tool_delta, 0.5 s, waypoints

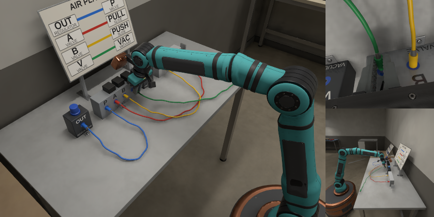R -126 778 940, -22 96 19, -63 0 -78, 12. Camera 1697, 0 69 72, 100 1 0

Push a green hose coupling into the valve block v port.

R491500504500498500488
